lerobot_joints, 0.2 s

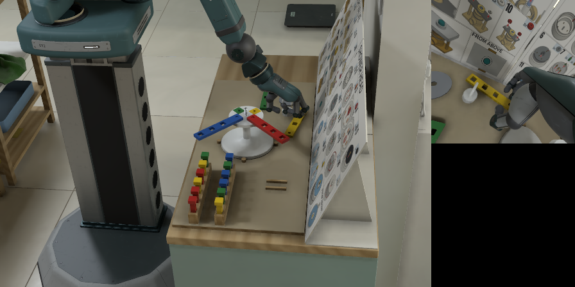R joints -84 58 99 -13 12, 96 590 44, -13 -1 -99, 26 96 -4, 21, tips 16 22 106, 17 71 108, 6 44 74. Torso joints 734. Base. Camera 1602 710 1061, -79 -17 -59, -16 98 -6
{"j1.pos": -84.4, "j2.pos": 58.1, "j3.pos": 99.2, "j4.pos": -12.6, "j5.pos": 12.0, "grip.pos": 22, "thumb_x.pos": 16.5, "thumb_y.pos": 21.8, "thumb_z.pos": 106.0, "index_x.pos": 16.7, "index_y.pos": 71.4, "index_z.pos": 107.5, "middle_x.pos": 5.8, "middle_y.pos": 43.6, "middle_z.pos": 73.8, "t1.pos": 734.3, "forward.pos": 0.0, "left.pos": 0.0, "turn_left.pos": 0.0}

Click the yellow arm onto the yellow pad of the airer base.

{"j1.pos": -82.2, "j2.pos": 58.2, "j3.pos": 96.2, "j4.pos": -9.1, "j5.pos": 8.2, "grip.pos": 22, "thumb_x.pos": 16.4, "thumb_y.pos": 21.8, "thumb_z.pos": 106.0, "index_x.pos": 16.5, "index_y.pos": 71.4, "index_z.pos": 107.5, "middle_x.pos": 5.8, "middle_y.pos": 43.6, "middle_z.pos": 73.9, "t1.pos": 734.2, "forward.pos": -0.1, "left.pos": 0.0, "turn_left.pos": 0.0}
